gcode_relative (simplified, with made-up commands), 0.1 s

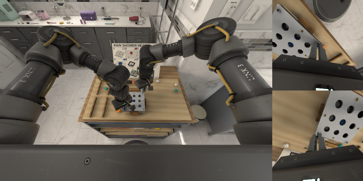R 506 -52 112, 1 0 -100, -54 84 0, 8. L 376 80 90, 1 1 -100, -54 84 0, 8. Base. Head 0 54. Camera 123 0 648, 58 0 -81, 0 -100 0

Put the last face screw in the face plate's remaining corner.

T1 G91 G1 X0.0 Y0.0 Z-1.4 A0.0 B0.0 C0.0 S0.0
T2 G91 G1 X0.0 Y0.0 Z0.0 A0.0 B0.0 C0.0 S0.0
